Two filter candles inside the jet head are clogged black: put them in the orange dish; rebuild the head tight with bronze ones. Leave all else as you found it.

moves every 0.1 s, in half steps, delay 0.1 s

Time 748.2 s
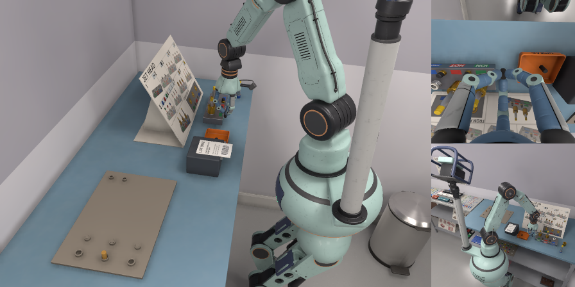C537 R517677539500600501438501422008t500489646i511506646m490506646e549548493

R473516429
R483520457
R492514480
hold
R500500500499500502500i494497497m505496498
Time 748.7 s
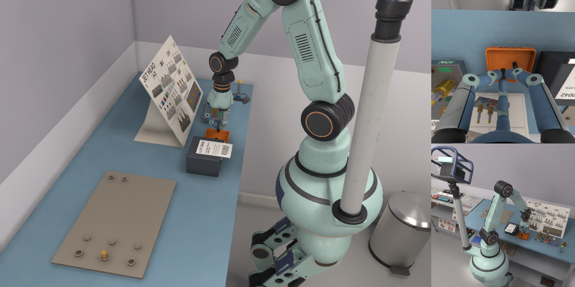C537 R511681523501600501438501422008t500489646i511506646m490506646e546547487

Rt500504498i495498497m504497498
hold
hold
hold
R501514510
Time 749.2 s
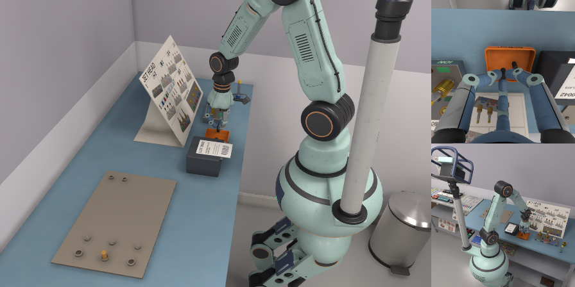C537 R511681522500600500438500422008t500489646i511506646m490506647e546547488

R501528520
R502538516
R501538506
R500530500
R500518500
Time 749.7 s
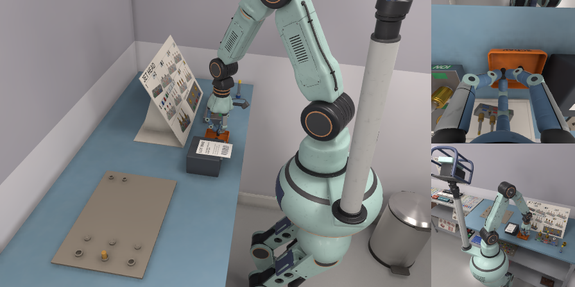C537 R511687525500600500438500421008t500489646i511506646m489506647e542551493

hold
R501502498
hold
Ri495497498m506496497
Rt500503499i496498498m505497498
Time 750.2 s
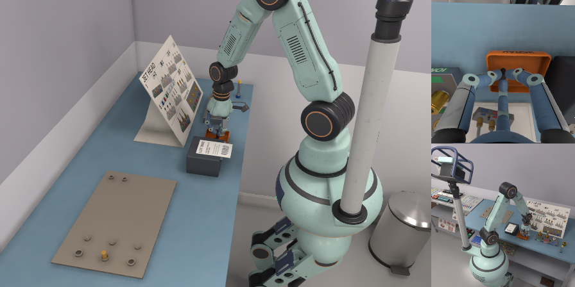C537 R511691525500600500438500422008t500489646i511506646m489506647e540552494

Rt500501499i499499499m502499499
Rt500499500i501501500m499501500
Rt500497500i503502500m497502500
Rt500495500i504503500m495503500
Rt500492500i506503500m493504500
Rt500494500i504502500m495503500
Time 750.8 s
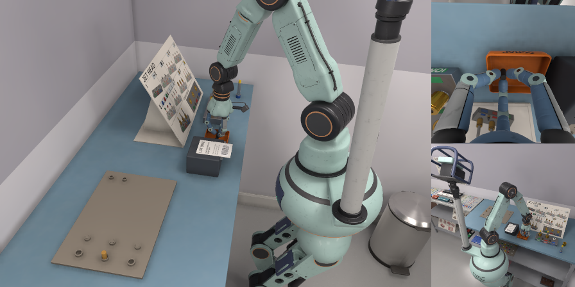C537 R511691525500600500438500422012t500487646i513508646m488507647e540552494

Rt500497500i502501501
hold
hold
R500484500
R500468500m501500500
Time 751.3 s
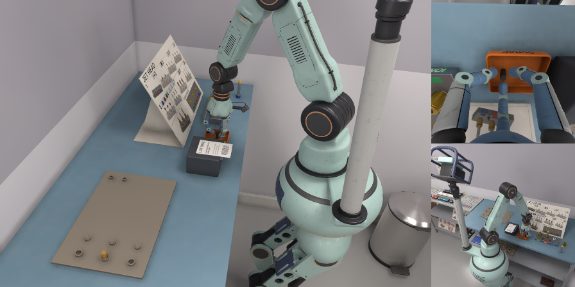C537 R511690525500600500438500422024t500480646i517510647m482510647e540552494

R499458497
R495452489
R480444465
R466440439
R455456420
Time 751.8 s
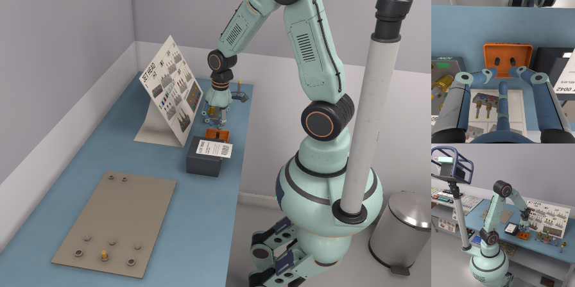C537 R508677520500600501438500422023t500480646i517510647m483510647e547546486

R448476408
R446492404
R445500401497500501500
R447504402
R447502402
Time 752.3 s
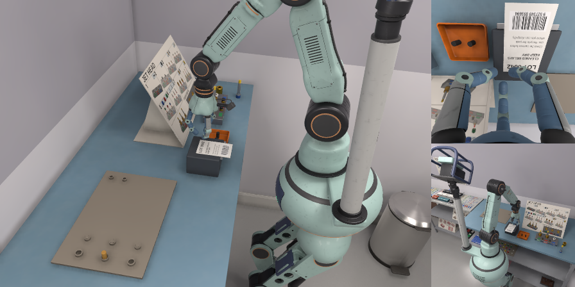C537 R494672495500600501438501422023t500480646i517510647m483510647e548544475

R445502401
R445504401
R445504401
R445502401
R445502401
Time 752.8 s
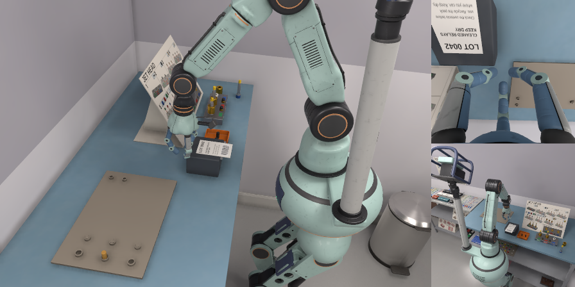C537 R480672468500600501438501422023t500480646i517510647m483510647e541547467

R447504402497500501500
R445504401
R445504401
R445504401
R449502404
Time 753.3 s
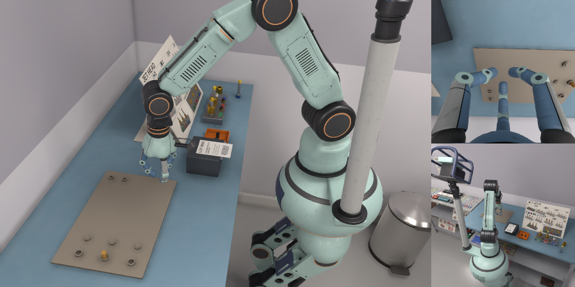C537 R465673441500600501438501422023t500480646i517510647m483510647e530553457

R449502404
R447502402497500501500
R446504404
R447504402
R448504405
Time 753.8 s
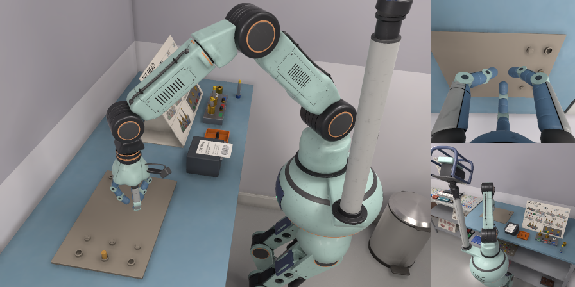C537 R450673414501600501438501422023t500480646i517510647m483510647e519565444

R449508404
R450524409
R455538420
R471544447
R486542474
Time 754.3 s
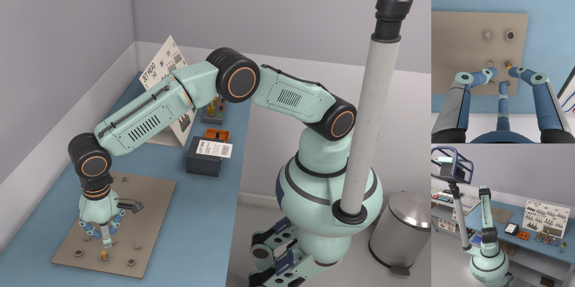C537 R437679390501600501438501422023t500480646i517510647m483510647e509585430

R494524494
hold
hold
R500500500
hold
hold
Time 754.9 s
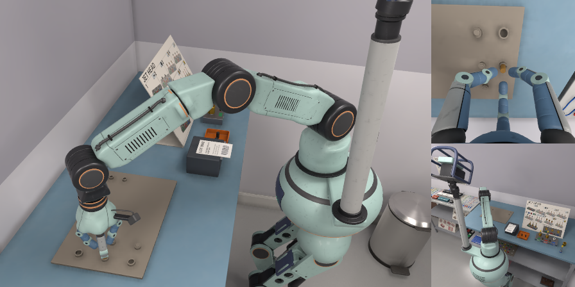C537 R436684388500600500438500422023t500480646i517510647m483510647e507591427

hold
R500516500
R499532502
R497532501
R498522499
hold
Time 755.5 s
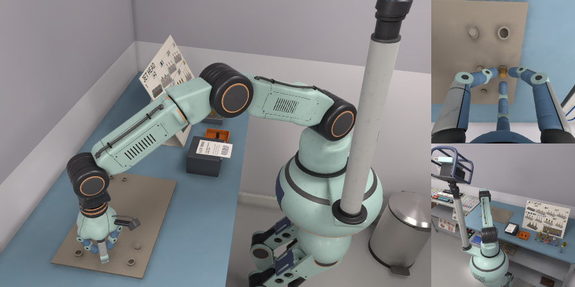C537 R436689388500600500438500422023t500480646i517510647m483510647e506593427

hold
R500500500
hold
Rt500505500i495497500m504497500
hold
Ri495497500m504497500
Rt500505500i495497500m505497500
